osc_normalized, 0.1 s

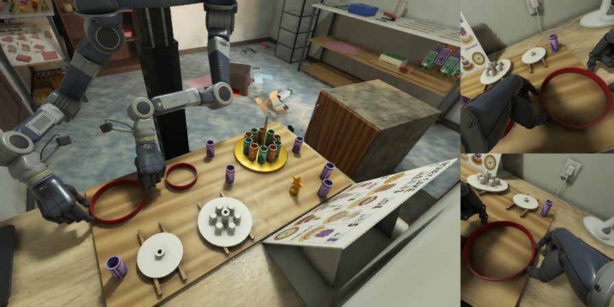R 456 -425 35, 1 32 -95, 100 9 4, 28, tips 15 17 124, 15 77 125, 6 43 74, -10 41 66, -22 39 60. L 442 -264 36, 7 -30 -95, -99 -9 -4, 29, tips 15 -16 124, 15 -77 125, 6 -44 74, -9 -40 66, -21 -39 59. Base. Camera 946 -282 607, -60 40 -69, 52 85 5

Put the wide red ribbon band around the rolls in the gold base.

[0.000, 0.014, -0.009, 0.000, 0.000, 0.000, 0.42, 0.000, 0.000, 0.000, 0.000, 0.000, 0.000, 0.000, 0.000, 0.000, 0.000, 0.000, 0.000, 0.000, 0.000, 0.000, 0.002, -0.014, -0.008, 0.000, 0.000, 0.000, 0.41, 0.000, 0.000, 0.000, 0.000, 0.000, 0.000, 0.000, 0.000, 0.000, 0.000, 0.000, 0.000, 0.000, 0.000, 0.000, 0.000, 0.000, 0.000]
